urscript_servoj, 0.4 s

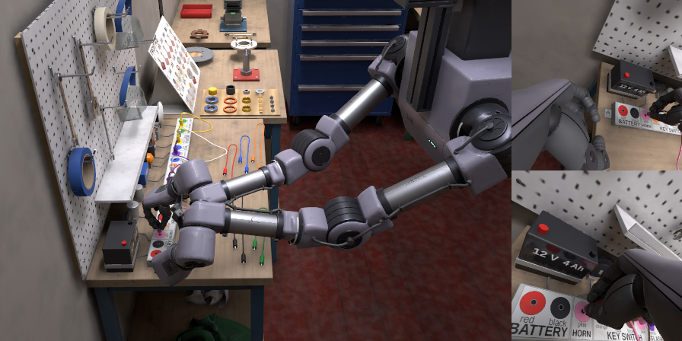R joints 49 -17 34 -46 -60 56, 724 -150 66, 4 -8 -100, 85 -52 7, 2, tips 15 38 124, 21 53 125, 5 57 126, -12 43 55, -28 40 50. L joints 51 -8 51 30 -81 38, 682 40 124, -29 -77 -56, -86 -5 51, 10, tips 16 -29 108, 22 -64 109, 5 -43 74, -11 -40 66, -27 -38 59. Torso joints 523. Base. Camera 679 994 1000, -16 -81 -56, -98 19 0
servoj([0.8625, -0.2937, 0.5994, -0.7952, -1.0479, 0.9694]) # right
rq_move(248) # right
set_thumb([0.015, 0.038, 0.124]) # right
set_index([0.021, 0.053, 0.125]) # right
set_middle([0.005, 0.057, 0.126]) # right
set_ring([-0.012, 0.043, 0.055]) # right
set_little([-0.028, 0.040, 0.050]) # right
servoj([0.8882, -0.1397, 0.8975, 0.5160, -1.4055, 0.6582]) # left
rq_move(229) # left
set_thumb([0.016, -0.029, 0.108]) # left
set_index([0.022, -0.064, 0.109]) # left
set_middle([0.005, -0.043, 0.074]) # left
set_ring([-0.011, -0.040, 0.066]) # left
set_little([-0.027, -0.038, 0.059]) # left
set_torso([0.523])
set_base([0.000, 0.000, 0.0000])

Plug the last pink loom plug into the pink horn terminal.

servoj([0.8611, -0.2948, 0.5584, -0.8250, -1.0242, 1.0044]) # right
rq_move(255) # right
set_thumb([0.017, 0.052, 0.119]) # right
set_index([0.021, 0.047, 0.123]) # right
set_middle([0.005, 0.048, 0.122]) # right
set_little([-0.027, 0.040, 0.051]) # right
servoj([0.8859, -0.1396, 0.9013, 0.5157, -1.4077, 0.6590]) # left
rq_move(228) # left
set_index([0.023, -0.064, 0.109]) # left
set_little([-0.028, -0.037, 0.059]) # left
set_base([0.000, 0.000, 0.0001])
